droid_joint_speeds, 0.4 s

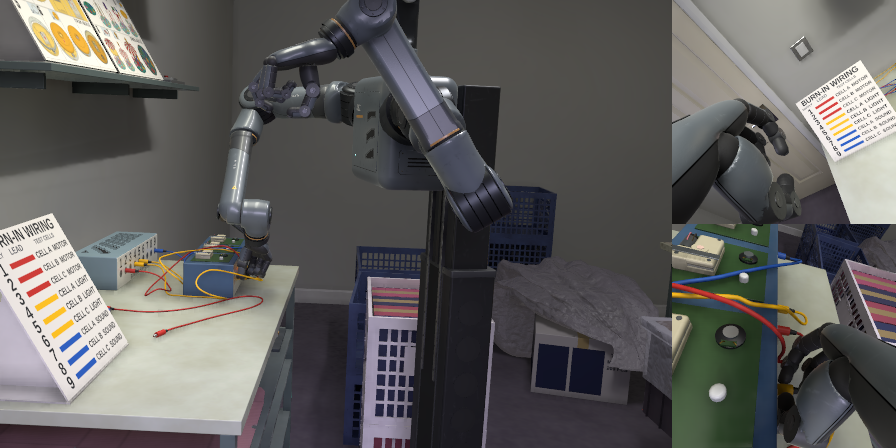R joints 80 54 -123 106 -111 71 28, 372 -279 853, 34 -4 -94, -55 -82 -16, 0, tips 16 34 107, 25 59 108, 6 43 72, -13 40 63. L joints -7 57 56 136 81 -99 12, 392 440 1298, 20 -2 -98, -97 11 -20, 10, tips 18 -28 107, 26 -65 109, 6 -44 75, -13 -40 67. Torso joints 770. Base. Camera 552 1566 1307, -22 -96 -16, -97 22 4

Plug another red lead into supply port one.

[0.01, 0.01, 0.00, 0.02, 0.00, 0.00, 0.01, 0.95, 0.000, 0.000, -0.001, -0.001, 0.001, -0.001, 0.000, 0.000, 0.000, 0.000, 0.000, 0.000, 0.00, -0.01, 0.01, 0.00, 0.00, -0.01, 0.00, 0.89, 0.000, 0.000, 0.000, 0.000, 0.000, 0.000, 0.000, 0.000, 0.000, 0.000, 0.000, 0.000, 0.000, 0.000, 0.000, 0.000]
